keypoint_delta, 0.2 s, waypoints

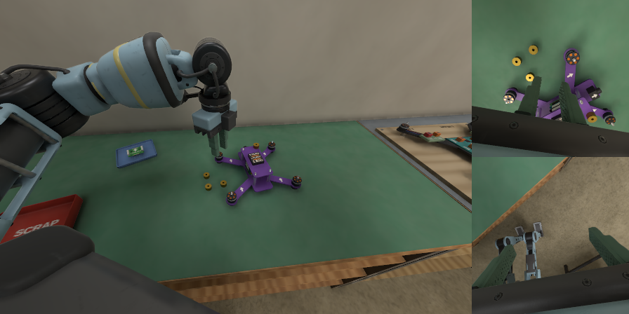R 394 177 21, 0 100 0, 95 0 -33, 110. L -45 282 334, 0 100 -1, 52 1 85, 28. Base. Head 19 44. Camera 383, 0 69 72, 100 0 0

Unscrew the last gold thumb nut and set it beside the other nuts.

R500500500 L525500512514500486485500514 B500500500
